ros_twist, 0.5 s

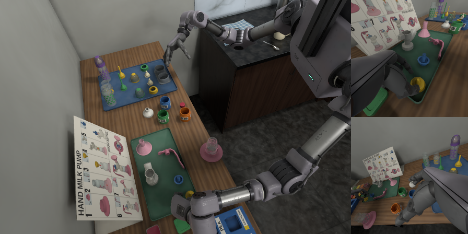R 553 -276 1073, -13 81 -57, 98 2 -19, 96, tips 15 -12 123, 26 105 124, 5 106 125, -16 106 122, -40 102 103. L 590 334 842, -24 -44 -87, -93 37 7, 21, tips 21 -19 123, 22 -67 124, 5 -44 67, -12 -41 60, -27 -39 55. Base. Camera 593 592 1733, 0 -61 -79, -99 9 -7

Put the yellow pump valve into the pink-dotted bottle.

right_twist: {linear: {x: 0.000, y: 0.000, z: 0.000}, angular: {x: 0.00, y: 0.00, z: 0.00}}
right_gripper: {position: 0.096}
right_thumb: {thumb_x: 0.000, thumb_y: 0.000, thumb_z: 0.000}
right_index: {index_x: 0.000, index_y: 0.000, index_z: 0.000}
right_middle: {middle_x: 0.000, middle_y: 0.000, middle_z: 0.000}
right_ring: {ring_x: 0.000, ring_y: 0.000, ring_z: 0.000}
right_little: {little_x: 0.000, little_y: 0.000, little_z: 0.000}
left_twist: {linear: {x: 0.001, y: 0.001, z: 0.030}, angular: {x: 0.01, y: 0.01, z: -0.09}}
left_gripper: {position: 0.024}
left_thumb: {thumb_x: 0.000, thumb_y: 0.000, thumb_z: 0.000}
left_index: {index_x: 0.001, index_y: -0.013, index_z: 0.002}
left_middle: {middle_x: 0.000, middle_y: 0.000, middle_z: 0.010}
left_ring: {ring_x: 0.000, ring_y: 0.002, ring_z: 0.010}
left_little: {little_x: 0.000, little_y: 0.002, little_z: 0.007}
cmd_vel: {linear: {x: 0.000, y: 0.000}, angular: {z: 0.000}}
